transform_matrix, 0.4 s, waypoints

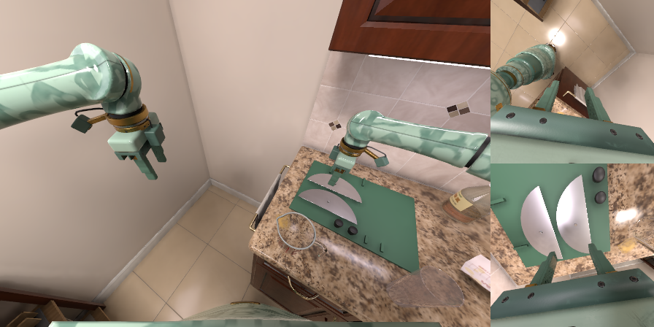R 499 -322 144, 0 1 -100, -83 55 0, 61. L 400 225 297, 0 0 -100, 100 -2 0, 50. Base. Head 0 45. Camera 112 0 595, 71 0 -71, 0 -100 0
right matrix: -0.551 -0.835 -0.002 0.499 -0.835 0.551 0.006 -0.322 -0.005 0.005 -1.000 0.144; gripper: 0.061
left matrix: 0.017 1.000 -0.001 0.400 1.000 -0.017 0.003 0.225 0.003 -0.001 -1.000 0.297; gripper: 0.050
base: 0.000 0.000 0.000
head: 0.001 0.784

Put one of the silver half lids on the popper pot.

right matrix: -0.985 -0.170 0.000 0.532 -0.170 0.985 0.010 -0.356 -0.001 0.009 -1.000 0.115
left matrix: 0.017 1.000 -0.002 0.400 1.000 -0.017 0.002 0.225 0.002 -0.002 -1.000 0.297
